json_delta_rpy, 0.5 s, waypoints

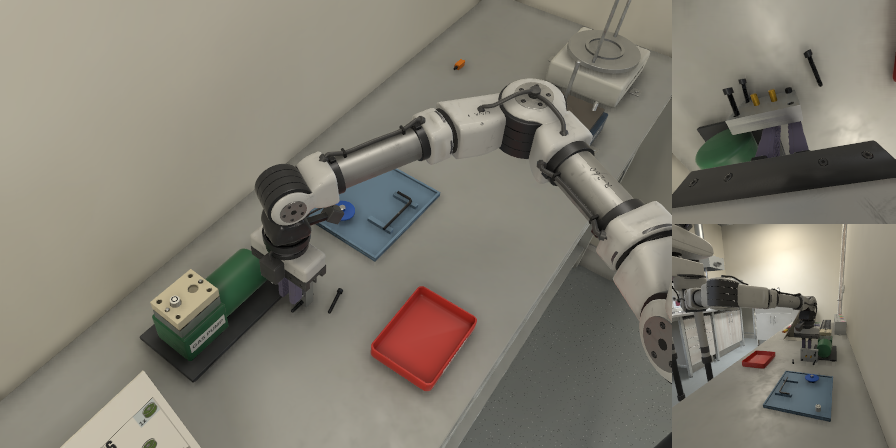R 752 82 36, -1 0 -100, -100 9 1, 12. Base. Camera 379 533 866, 36 -55 -75, -82 -57 3

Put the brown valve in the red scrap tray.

{"arm": {"position": {"x": 14.3, "y": 2.1, "z": -0.2}, "rotation": {"roll": 0.5, "pitch": 0.0, "yaw": 0.5}, "grip": 0.00}}
